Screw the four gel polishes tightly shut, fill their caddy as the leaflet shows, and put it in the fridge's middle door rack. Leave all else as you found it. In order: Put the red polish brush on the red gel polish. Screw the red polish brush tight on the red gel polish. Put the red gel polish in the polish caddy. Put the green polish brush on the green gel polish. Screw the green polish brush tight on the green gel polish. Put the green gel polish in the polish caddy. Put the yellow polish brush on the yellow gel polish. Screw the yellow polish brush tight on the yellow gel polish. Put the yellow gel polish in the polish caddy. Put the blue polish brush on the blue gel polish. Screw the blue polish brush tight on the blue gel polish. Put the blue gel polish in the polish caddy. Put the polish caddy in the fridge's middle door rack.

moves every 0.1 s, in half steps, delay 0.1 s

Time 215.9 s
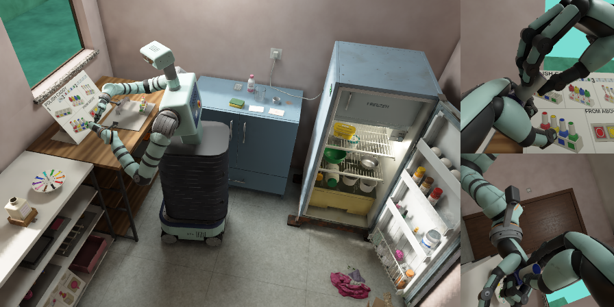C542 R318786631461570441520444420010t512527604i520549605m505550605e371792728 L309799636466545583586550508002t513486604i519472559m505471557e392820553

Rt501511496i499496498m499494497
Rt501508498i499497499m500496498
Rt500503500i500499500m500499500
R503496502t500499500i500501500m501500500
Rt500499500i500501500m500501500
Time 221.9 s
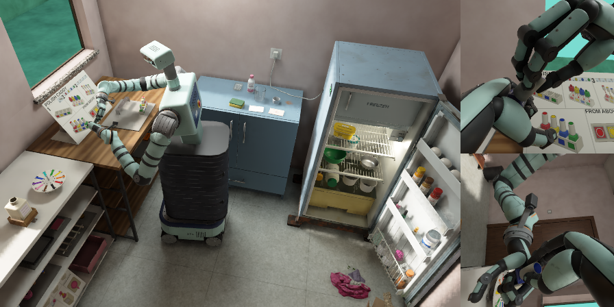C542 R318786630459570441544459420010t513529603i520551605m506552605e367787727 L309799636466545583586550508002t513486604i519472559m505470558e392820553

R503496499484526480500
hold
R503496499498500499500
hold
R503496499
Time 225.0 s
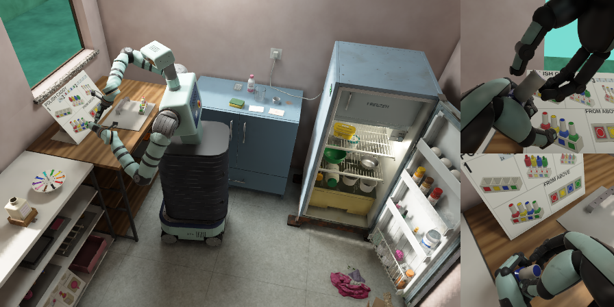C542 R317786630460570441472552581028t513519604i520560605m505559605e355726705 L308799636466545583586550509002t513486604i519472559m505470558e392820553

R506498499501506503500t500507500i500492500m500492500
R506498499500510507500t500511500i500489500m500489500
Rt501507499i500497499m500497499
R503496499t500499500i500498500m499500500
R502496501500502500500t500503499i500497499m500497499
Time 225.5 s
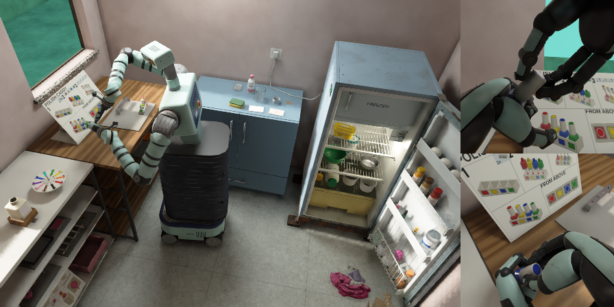C542 R318786630455569443475551582014t513526604i520552605m506553605e355726704 L309799636466545583586550509002t513486604i519472559m505470558e392820553

Rt501516495i498490498m500490497
Rt503527488i497485494m499485493
R504498501498502499500t504530486i497485494m499484493
R504498501490518486500t503526488i498486494m499486493
R502498501478534471500t502520492i499490496m500489495
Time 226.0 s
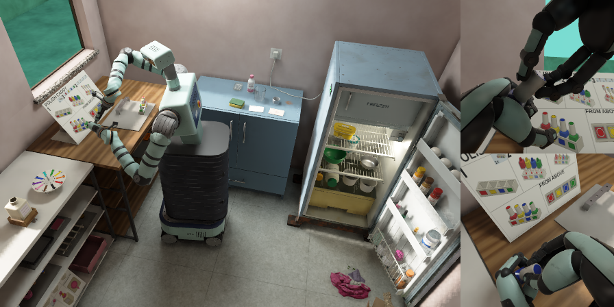C542 R318786630454569444479553582009t513528604i519549605m505551605e355726703 L309799636466545583586550509002t513486604i519472559m505470558e392820553

R502498501472542465500
R502498501471544464500t502521491i498489496m500488494
R502498501470544466500t503524489i497488495m499486493
R503498502470544466500t502521491i498490496m499488494
R503498502471542464500t502519493i498491497m499489495
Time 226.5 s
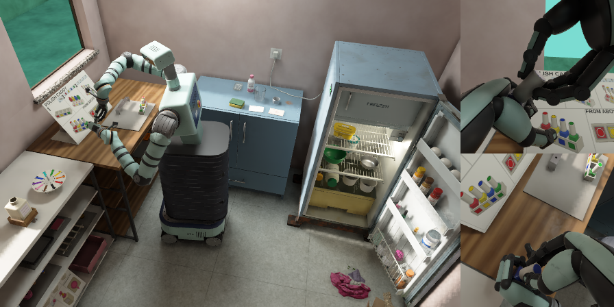C542 R318786630454569444531571563009t513528604i520549605m505551605e353734706 L308799636466545583586550509002t513486604i519472559m505470558e392820553

R502498501471542464500
R502498501470544466500
R502498501470544466500
R502498501471544464500t502518493
R504498501471542464500t502517493
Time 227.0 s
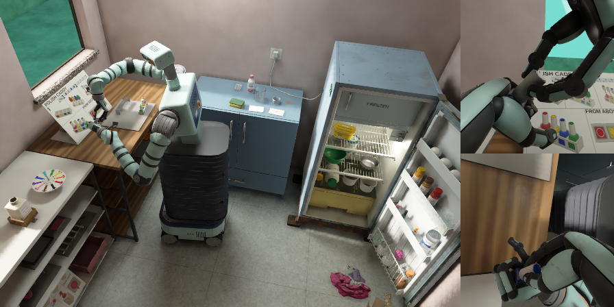C542 R318786630454569444573565520009t513528604i520549605m505551605e353745711 L308799636466545583586550509002t513486604i519472559m505470558e392820553

R504498501470542466500i498492497
R503498499470544466500
R503498499471544464500
R503498499471542464500
R503498499470544466500t503519493i498491497
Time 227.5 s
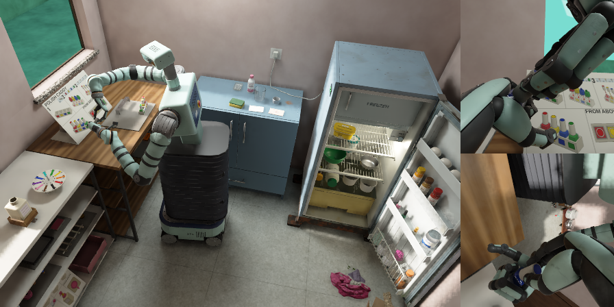C542 R318786630454570444589534470009t512528604i520549605m505551605e355760718 L308799636466545583586550508002t513486604i519472559m505470558e392820553

R503496499470544466500t505522491i498490496m499487494
R503496499468544465500t506525489i498489495m499485492
R503498499468544465500t508527488i497489495m499484492
R503498499471544464500t508526488e530568510
R501496498471544464500t509526488i497492496
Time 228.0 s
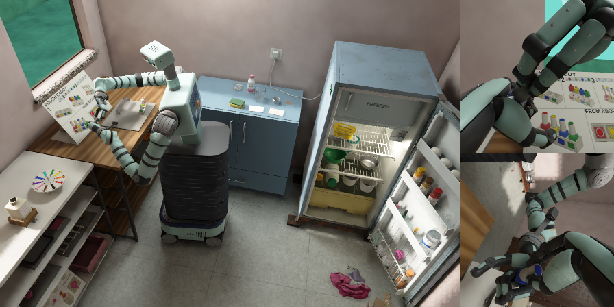C542 R318787630454569444571491430008t508528603i520546604m508552605e361777724 L308799636467545583587549508002t513486604i519472559m505470558e391820552

R501496498470544466500t512525489i498493497
R503496499470544466500t513524490i499494498
R503496499470544466500t515523490i499495498
R501496498471542467500t516521491i498496498
R501496498483526479500t516520492i498497499m495485493
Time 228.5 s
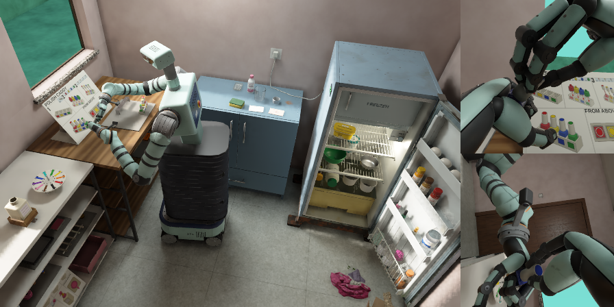C542 R318786630454569444528451417007t505529603i520544604m509553605e370793726 L308799636467545583587549508002t513486604i519471559m505470558e391819552

R501498498493508493500t516519493i499499500 Lm499497496
Rt505514494i500498499 Lm498497497
Rt496508496i499494497m500496498
R503496499500500500500t495507497i498491497m501496499
Lm500497495
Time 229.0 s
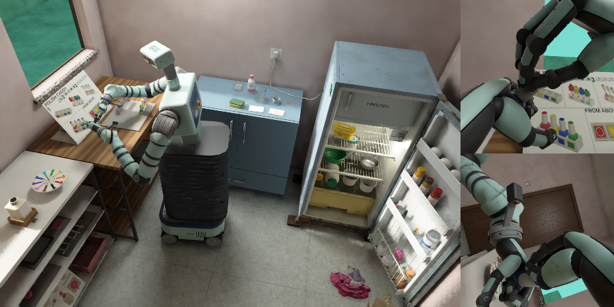C542 R318786629454568443518445419000t518539600i519546604m505544602e373797725 L308800636466545583587549508003t513486604i519471560m504470559e391820553

R502498501 Lm501498494
Rt497509497i499491497m499495498
hold
Rt497504499i500495498m500499500
Rt496491502i500505500m500508502
Rt495480503i501514501m500514502
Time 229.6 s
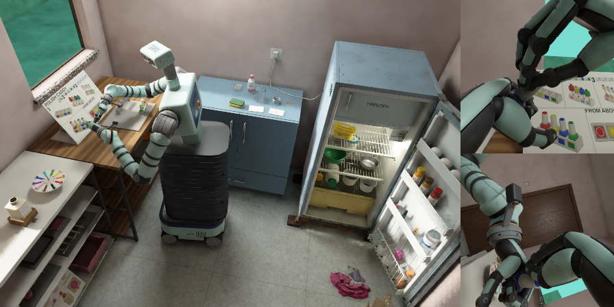C542 R318786629454568443518444419000t518539601i520546605m505544603e373798725 L308800636466545583587549508002t513486604i519471560m504470558e391820553

Rt495478503i501514501m500516502
Rt494478503i500510500
Rt494484500
Rt497495500 Lm500497497
Rt500502500
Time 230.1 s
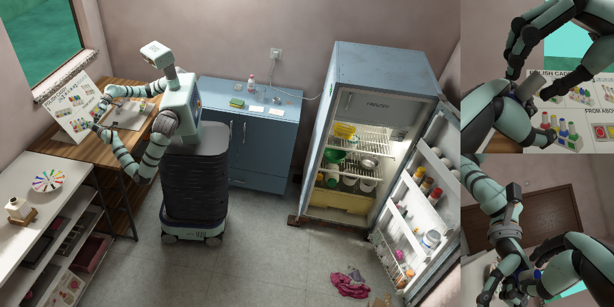C542 R318786630454568443518445419033t512515605i520560605m505561606e373797725 L308799636466545583586550508002t513486604i519471560m505470558e391820553

Lm500497496
Rt501504500
Lm500498495
Lm500498494
hold
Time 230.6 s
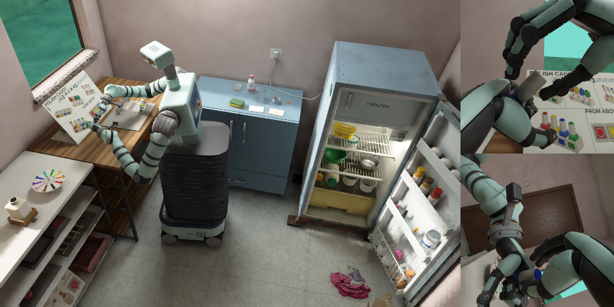C542 R318786629454569443518445419031t512517604i520561605m505561606e373797725 L308799636466545583586550509002t513486604i519471560m505470558e392820553

hold
R503496502i500499500m500499500
R503496502502500501500t501506499i500497500m500496499
Rt500501500i500499500m500499500
R502498501503494502500t500505499i500498499m500497499
R497500505518462516500t500499500i500501500m500501500
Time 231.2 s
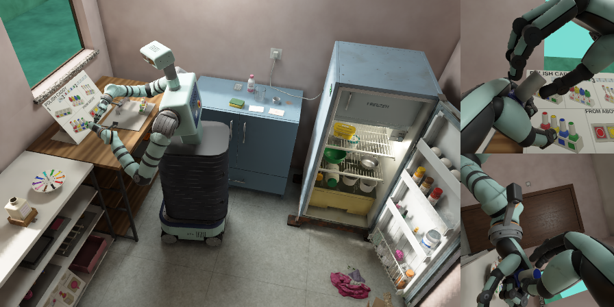C542 R318786630454569444519445418026t513520604i520559605m505559605e373797725 L308799636466545583586550509002t513486604i519471560m504470558e392820553

R493498507532426535500i500501500
R494494506537416550500
R499492502537422560500
R504492501538426563500
R504494501536430559500
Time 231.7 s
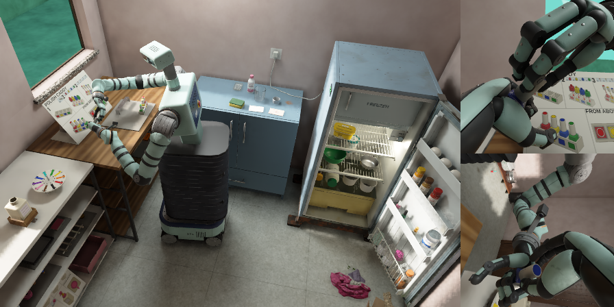C542 R317787631464570439577485438027t513520604i520560605m505559605e360777722 L308800636466545583586550509002t513486604i519471560m504470558e392820553

R502494501524458537500
R501496503510486511500
hold
hold
R503496499498504503500t500501500i500498500m500498500
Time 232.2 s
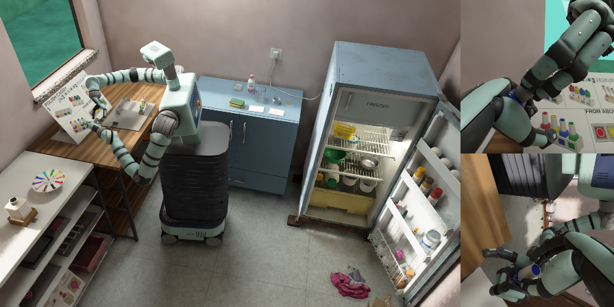C542 R317786631465571439593518467027t513520604i520560605m505559605e355764717 L308799636466545583586550509002t513486604i519471560m504470558e392820553

R503496499495504504500t500507500i500492500m500492500
Rm500493500
Rt500508499i500497499m500497499
R502498501500502500500t500499500i500499500m500498500
Rt500497500i500496500m500496500
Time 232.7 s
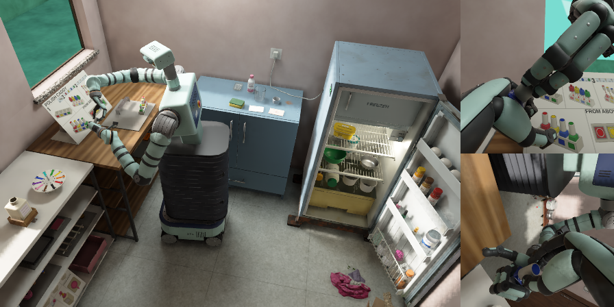C542 R317786631462569438592519465014t513526604i520553605m505553605e356765718 L309799636466545583586550509002t513486604i519471559m504470558e392820553

Ri500497501
R503496499498502499500i500496500m500501500
R503496499491518485500t501509498i499497499m500496498
R503498499481534471500t502517495i499494497m500493496
R502498501476540463500t501517495i499494497m500492496e521562511
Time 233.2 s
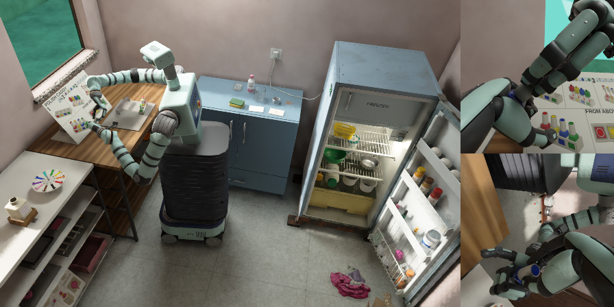C542 R317786631462569439590513458014t513525604i520550605m505551605e356768719 L308799636466545583586550509002t513486604i519471559m504470558e392820553

R502498501475542462500t502516495i499493497m499491496
R503498499475544462500t504519493i498492497m499489495
R503496499476544463500t506522491i498490496m499488494
R503496499475542462500t508524489i498489495m499486493
R503498499475542462500t509527487i497489495m499484492
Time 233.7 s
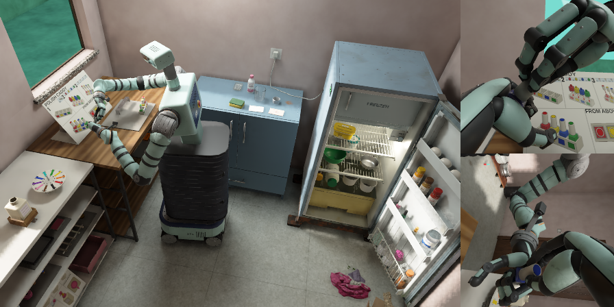C542 R317786631462569439563471428009t509528603i520548604m505551605e364784724 L308799636466545583587549508002t513486604i519471559m505471557e391820553

R503498499476544460500
R503496499478542464500t512525488
R502494501485526479500i498490496
Rt517526488i498491496m501483491
R500496500498502499500
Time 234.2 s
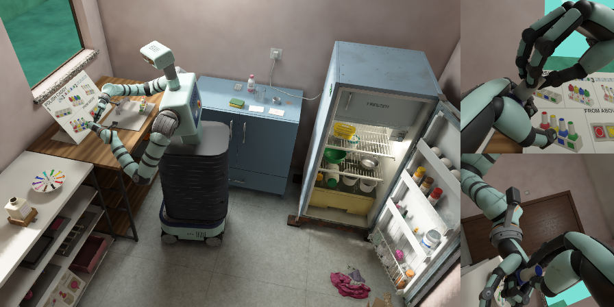C542 R317786631462569439522442421006t503530602i519546603m503551605e372795726 L308799636467545583587549508002t513486604i519471559m505471557e391819552

hold
Rt513519493i499494497m501487494
Rt505507498i500498499m501495498
Rt500499500i500501500m500501500
Ri500502500
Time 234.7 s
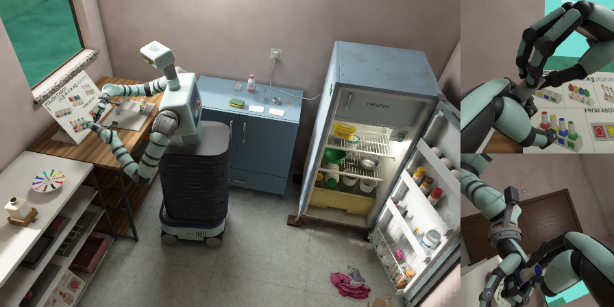C542 R317786631462569438521441422006t503530602i520545603m503552605e372796726 L308799636467545583587549508002t513486604i519471559m505471557e391819552

R502496501t501498500i500502500m499501500
Rt501498500i500502500m499503500
R502496501502500497500t502494500i499506500m500506500
R497496501508498477500t506489501i500513501m501509500
R494496498512494453500t507491502i499515501m502506500
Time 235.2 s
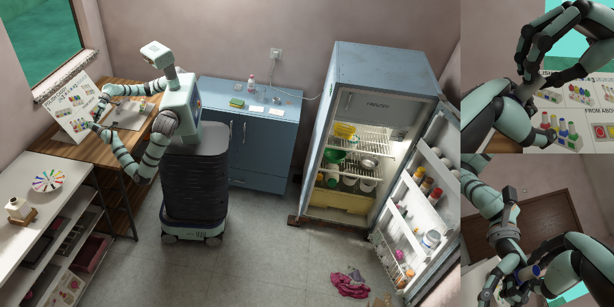C542 R317786631463570439520442421015t503525602i520551604m502555605e372795726 L308799636466545583587549508002t513486604i519471559m505471558e391820553

R494496498507488442500t507495502i500508501m502504500
R493496500499484440500t504498501
R493498500493482441500
R493500500490482441500t501500500i500499500e478492453
R493502500488482442500t501500500
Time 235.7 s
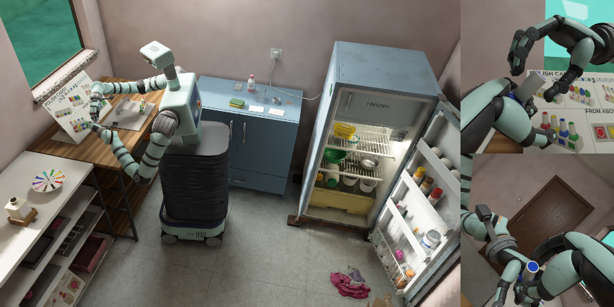C542 R316786631511579439498439421033t511517604i520563605m505562605e363787719 L308799636466545583586550509002t513486604i519471559m505471558e392820553

R496502499486482445500
R500500500490490467500
hold
hold
hold
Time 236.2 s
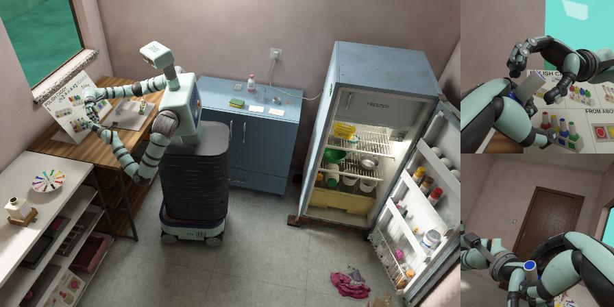C542 R315787631546562436484435426033t512517604i520562605m505562605e360786710 L308799636466545583586550509002t513486604i519471559m505471558e392820553

hold
R501498498497498498500t500504500i500496500m500496500
R501498498492496497500
R501498498493498500500t500504500i500496500m501496500
R503496499494500501500t500503500i500496500m501496500
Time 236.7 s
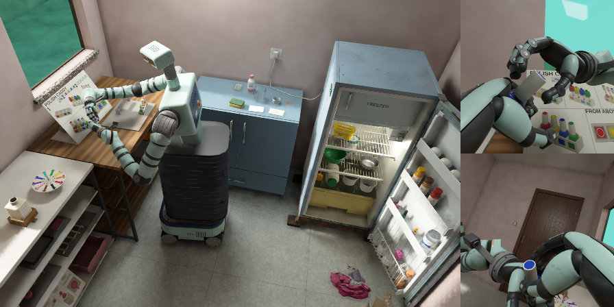C542 R315787631547560435484433427028t512519604i520559605m505559605e360786709 L308799636466545583586550509002t513486604i519471559m505471558e392820553

Rt500503500i500496500m500496500
Rt500503500i500496500m500495500
Rt500503500i500496500m500495500
Rt500503500i500496500m500495500
Rt500503500i500496500m500495500
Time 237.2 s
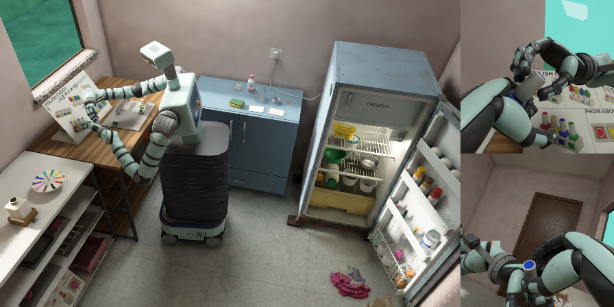C542 R315787630547558434484431429017t513523604i520554605m506553605e360787709 L308799636466545583586550509002t513486604i519471559m505471558e392820553

Rt500504500i500496500m500501500
Rt500503499i500499500m500499499
Rt501508498i499498499m499496498
Rt501512496i499495498m499493497
hold
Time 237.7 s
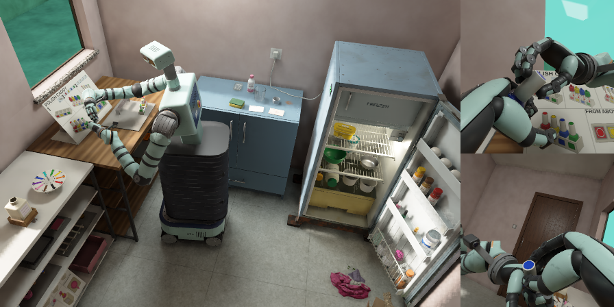C542 R315787630547558434484431429013t513526604i520552605m505551605e360787709 L308799636466545583586550509002t513486604i519471559m504471558e392820553

Rt501512497i499493498m500493498 Li500500499m500498498
Lm500499499
L502496501500498500500i500499500m500500499
Rt501512496 Lm500500499
L503496499500502500500t500499500
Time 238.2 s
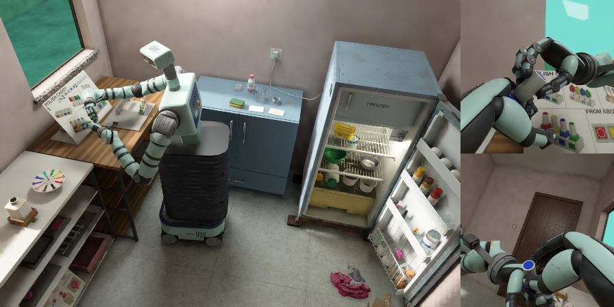C542 R315787630547558434484431429012t512526604i520551605m505550605e360787709 L308799636465545583586550509002t513486604i519471560m504471559e392820553

R503498502 Lt500497500m500499499
R505498503 Li499497518m500496517
R512484515 Lt500499500i499480538m500484534
R521468530 Lt500501500i499470539m499464542
R531460551501506496500 Li500477522m499476525
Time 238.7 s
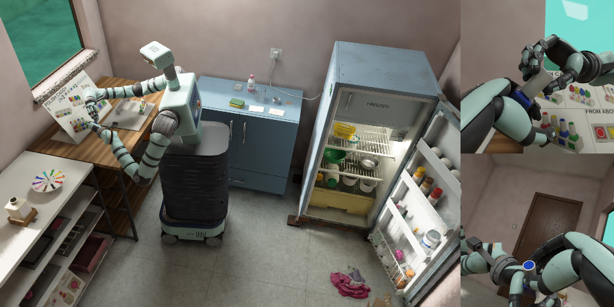C542 R317785633546558433484432429012t512526604i520551605m505550605e361787710 L308799635466545583586550509008t513484604i517463589m504464585e392820553

R540464571502514489500 Li500491505m500489507
R545486592506526483500 Lt500501500i500498501m500499500
R546510609509536475500e592540605 Li500495502m500496502
R549518615510542470500e607534603 Lt500501500i500492503m500493503
R549520615511542472500e615516599 L502498501i500493502m500493503
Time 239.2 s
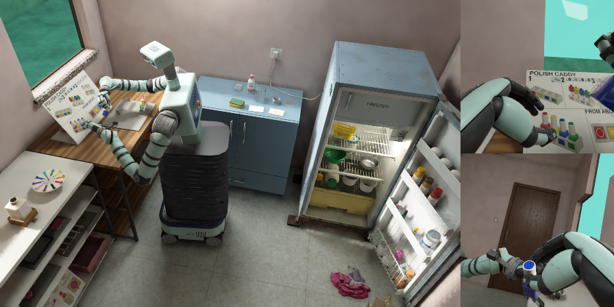C542 R327782657538556427457440432012t512526604i520551605m505550605e376794734 L308799636466545583586550508030t513485604i517443603m504442603e392820553

R547522614511542472500 Li500495501
R547522614510542470500 Lm500497501
R548520613510542470500
R548520613512542470500e622464558 Li500499500
R547520612512542470500
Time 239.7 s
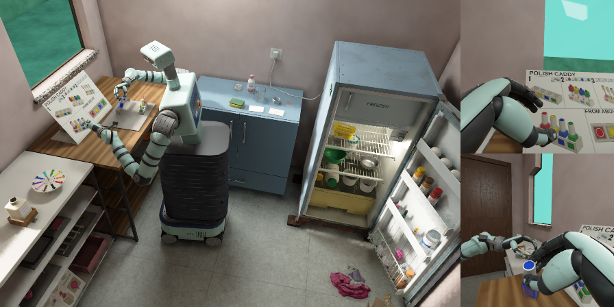C542 R340788689520556420419464454012t512526604i520551605m505550605e411792759 L309799636466545583586550508037t513486604i517436605m504436605e391820553

R547520612511542472500
R547520612511542472500
R546524609511542472500e599452509
R542540601512540474500e584454502
R535558585510532478500e563448503
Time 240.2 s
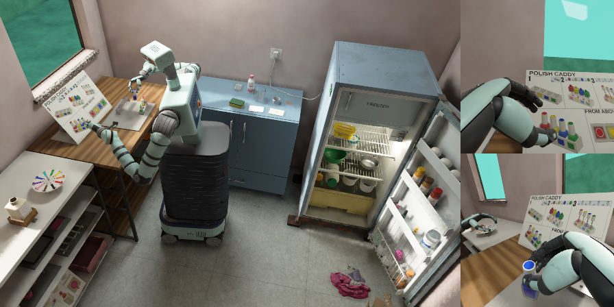C542 R352795719503562421401492489012t512526604i520551605m505550605e443779767 L309799636466545583586550508037t513486604i518436605m504436605e391820553

R522576550507520486500e530480498
R510586518e504518493
R502572504
R502550501
R503524499
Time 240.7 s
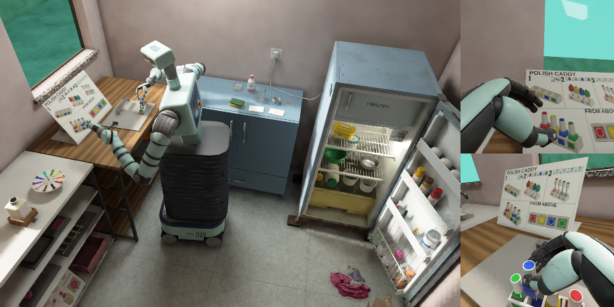C542 R355816729499564423400500501012t512526604i520551605m505550605e451777766 L308800636466545583586550508037t513486604i518436605m504436605e391820553

hold
hold
hold
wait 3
R502496497 L502496497
hold
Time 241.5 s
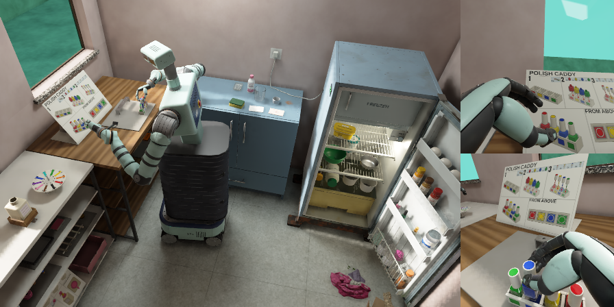C542 R355818729499565424400500501012t512526604i520551605m505550605e451779765 L308799636466545583586550508037t513486604i518436605m504436605e391820553

R501496498
hold
hold
R501496498503502499500
R501498498507504500500
R501498498509504501500
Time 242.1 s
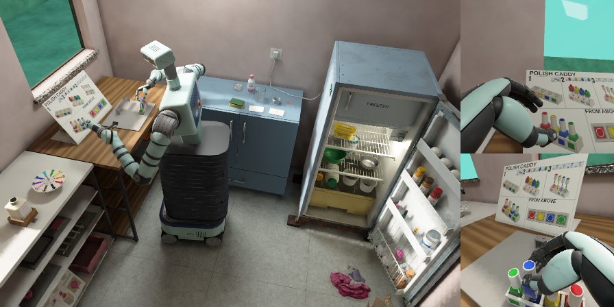C542 R355818729499566425400501502012t512526604i520551605m505550605e451778766 L308799636466545583586550508037t513486604i518436605m504436605e391820553

R501498498506502502500
R501498498504500501500
hold
hold
hold
R504496498500502500500
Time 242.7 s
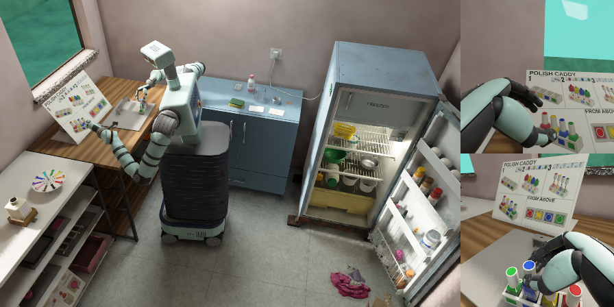C542 R355818729497569428400500504012t512526604i520551605m505550605e451776766 L308799636466545583586550508037t513486604i518436605m504436605e391820553

R504498498
R501502498
R501504498t502512497m500494497
R501506498
R501506498
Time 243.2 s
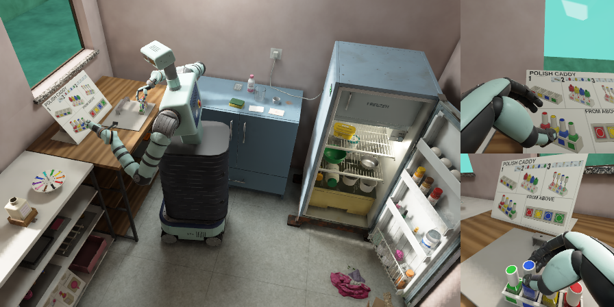C542 R355820729497569428400500505012t513526604i520551605m506550605e451776766 L308799636466545583586550508037t513486604i518436605m504436605e391820553

R504504498
R504504498
R501506498
R501506498
R501506498
